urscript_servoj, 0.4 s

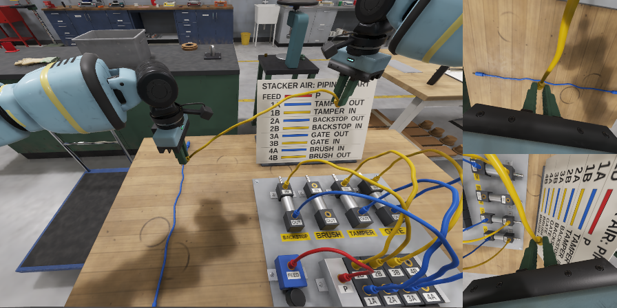R joints 137 32 -99 60 100 -100 -87, 633 -303 263, 2 -6 -100, 91 41 0, 12. L joints 124 33 -92 98 96 -88 -28, 518 134 150, 0 -4 -100, -100 5 -1, 12. Torso joints 398. Base. Head 0 46. Camera 198 -1 495, 69 0 -72, 0 -100 0
servoj([2.3884, 0.5633, -1.7305, 1.0539, 1.7377, -1.7406, -1.5195]) # right
rq_move(226) # right
servoj([2.1594, 0.5767, -1.6092, 1.7100, 1.6772, -1.5432, -0.4861]) # left
rq_move(226) # left
set_torso([0.398])
set_base([0.000, 0.000, 0.0000])
set_head([0.0002, 0.8037])

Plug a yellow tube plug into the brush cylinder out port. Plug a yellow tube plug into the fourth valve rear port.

servoj([2.3887, 0.5622, -1.7307, 1.0536, 1.7380, -1.7418, -1.5192]) # right
rq_move(255) # right
servoj([2.1591, 0.5784, -1.6089, 1.7116, 1.6755, -1.5415, -0.4859]) # left
rq_move(254) # left
set_base([0.000, 0.001, -0.2335])
